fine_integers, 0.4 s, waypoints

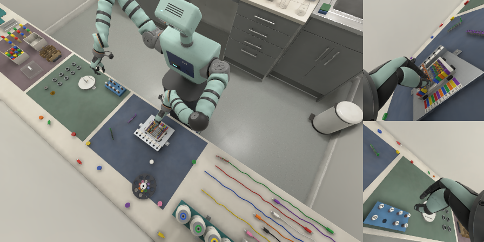R 398 -404 202, 0 0 -100, 96 -29 0, 8, tips 12 24 105, 13 53 105, 5 36 63. L 421 52 55, 25 0 -97, -97 -5 -25, 0, tips 13 -34 105, 13 -46 106, 5 -37 55. Base. Camera 629 411 1012, -30 -24 -92, -59 81 -2
39789,-40387,20186,-25217,-18724,10,785,1216,2445,10491,1317,5339,10501,482,3640,6256,42141,5196,5526,-21438,20310,-2795,0,1299,-3403,10530,1348,-4601,10612,517,-3669,5547,0,0,0

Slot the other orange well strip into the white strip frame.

39785,-40371,20193,-25224,-18730,26,804,1223,2523,10495,1308,5314,10498,521,3644,6190,42097,4876,4242,-21167,20120,-3234,0,1449,-4209,10293,1488,-3744,10324,513,-3669,5579,-11,9,3
